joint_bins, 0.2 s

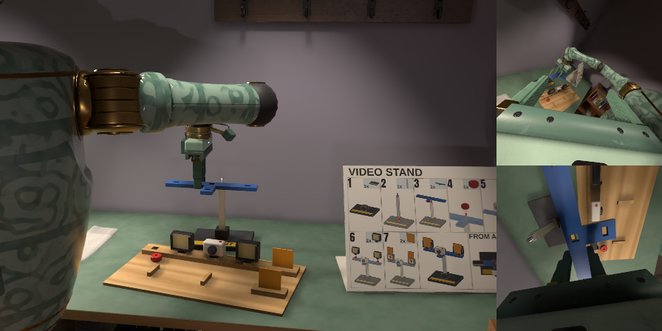R joints 81 65 -84 90 116 -101 -16, 470 -417 200, -1 1 -100, -95 31 2, 29. L joints 53 49 -31 119 -72 60 -32, 407 82 486, 3 -99 -10, -92 -7 39, 110. Torso joints 399. Camera -889 -308 626, 95 -17 -27, -17 -99 1

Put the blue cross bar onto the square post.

134 120 131 109 135 116 116 1 128 128 128 128 128 128 128 255 128
